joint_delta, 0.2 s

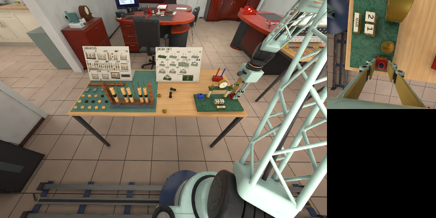R joints 28 41 103 0 36 -119, 708 -365 819, 0 0 -100, 100 2 0, 43. Torso joints 24. Base. Camera 55 211 1447, 62 1 -79, 1 -100 0

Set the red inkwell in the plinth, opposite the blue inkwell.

R500501500500499500513 B500500500
